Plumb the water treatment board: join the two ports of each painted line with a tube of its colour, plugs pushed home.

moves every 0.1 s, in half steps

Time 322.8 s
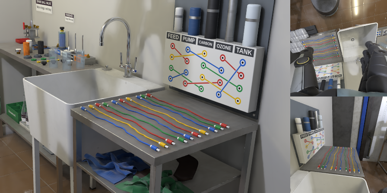C518 R416500659500600500460500592153t500408676i530590678m500590678r470590678e359427558

hold
Ri500503499r500503499
Ri500513494r500513494
Ri500520490r500520490
Ri500528482r500528482
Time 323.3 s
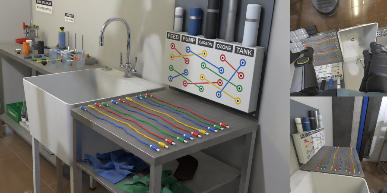C518 R416500659500600500460500592153t500408676i530605671m500590678r470605671e359427558

Ri500522485r500522485
Ri500515489r500515489
Ri500507494r500507494
hold
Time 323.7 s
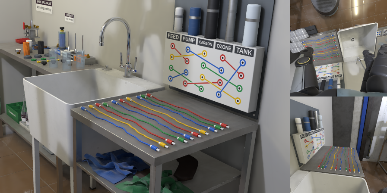C518 R416500659500600500460500592153t500407676i530623659m500590678r470623659e359427558

hold
R509518490501498498500t500504500m500497500
R524548474501492498500t500507500m500493500
R539574459503488497500t500510500m500490500
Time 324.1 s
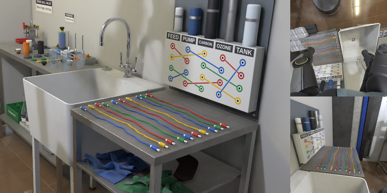C518 R419508655501600500456500590149t500413676i530621660m500585679r470621660e358427557

R548590452504486495500t500511500m500490500
R549596448504484495500t500510499m500490499
R549598448504484495500t500508499m500490499
R551598446504484493500t500506500m500489500
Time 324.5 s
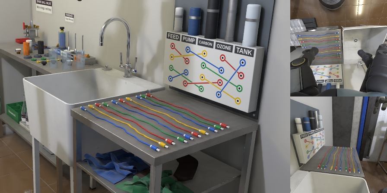C518 R431529644505600503446500584124t500424676i530621660m500571678r470621660e359427554

R550598444504484493500t500506500m500489500
R549598446504484493500t500507500m500489500
R551598446504484493500t500508500m500489500
R551598446504484495500t500508499m500489500
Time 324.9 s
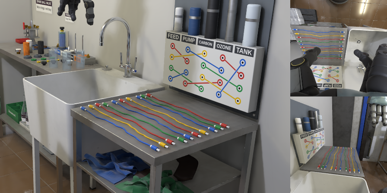C518 R442551632508599507436500577104t500431676i530621660m500558678r470621660e365428553

R549598446504484495500t500508499m500488500
R549596448506486493500t500508500m500488498
R548594450506486493500t500509500m500488492
R543582454504486495500t500509500m500489487
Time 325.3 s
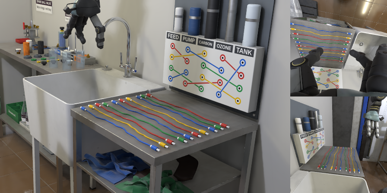C518 R452572621510599511427500569079t500440676i530621660m500543673r470621660e376431553

R536568463503490497500t500510500m500489485
R522544475503494497500t500509500m500490489
R507518490t500510496m500490495
Rt500511491m500490499
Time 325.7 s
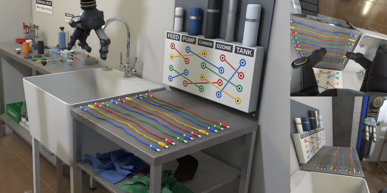C518 R456580617511598514425500566055t500452674i530621660m500530660r470621660e384434552

Rt500511486m500490500
Rt500511485
Rt500510490m500494500 B503500500
Rt500508495m500495500 B511500500
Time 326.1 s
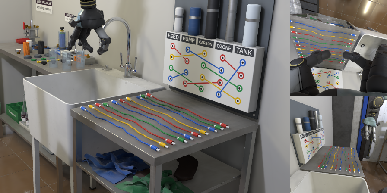C518 R457580617512598513425500566032t500466658i530621660m500521661r470621660e384434552

R502500501t500507499 B523500500
Rt500506500 B536500500
Rt500505501 B547500500
Rt500506500 B555500500
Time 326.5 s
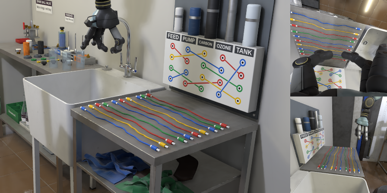C518 R473580624512598513425500566023t500472658i530621660m500518660r470621660e397434558

Rt500505500 B560500500
Rt500505500 B561500500
Rt500502500 B560500500
Rt500502499i500503497m500496498r500503497 B557500500
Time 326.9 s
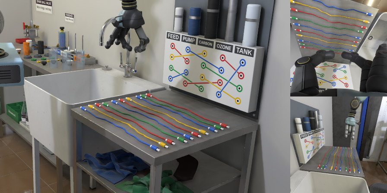C518 R497580635511598513425500566018t500477658i530621660m500518660r470621660e421434569

Rt500501500i500504496m500500499r500504496 B550500500
Rt500501499m500499499 B540500500
Rt500502500i500503497m500502501r500503497 B528500500
B515500500
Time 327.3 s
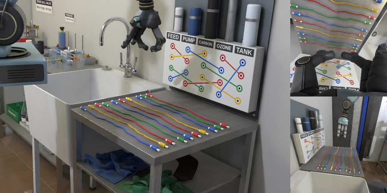C518 R512580641511598513425500566016t500478658i530620661m500517660r470620661e438434576

hold
Ri500503497r500503497
Rt500501500i500503497r500503497
Ri500503497r500503497
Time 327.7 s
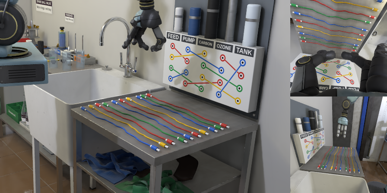C518 R512580641511598513425500566015t500479658i530618663m500518660r470618663e439434576

Ri500503497r500507494
hold
hold
hold
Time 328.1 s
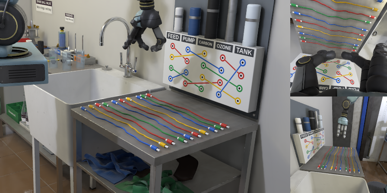C518 R512580641511598513425500566015t500480658i530616665m500518660r470624658e439434576

R502524528499484502500i500506495
R506548558497466503500
R510568580496454505500
R507574590496448505500i500505496
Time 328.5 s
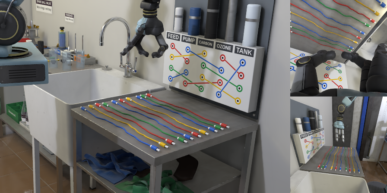C518 R513591654505599513410499543015t500480658i530618663m500518660r470625657e451441581

R507574590496446505500i500505496
R508574592496446505500i500505496
R509576590495446503500i500504496
R506578592496444501500
